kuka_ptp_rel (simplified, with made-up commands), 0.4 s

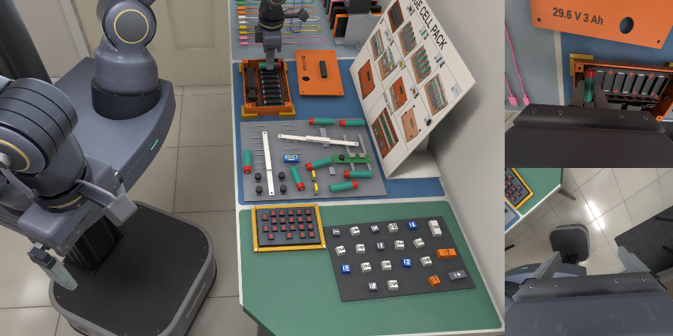R joints -20 -4 -16 116 -22 70 12, 327 -262 277, 0 0 -100, 0 -100 0, 110. L joints 47 27 -9 109 -15 28 -15, 280 509 38, 0 0 -100, 45 -89 0, 17. Torso joints 541. Base. Camera 629 -432 777, -25 58 -77, 92 40 1

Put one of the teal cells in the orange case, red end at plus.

L: PTP_REL {A1 0.41, A2 1.76, A3 -0.08, A4 -0.24, A5 0.00, A6 -1.60, A7 -0.06}
L: GRIP(0.0)
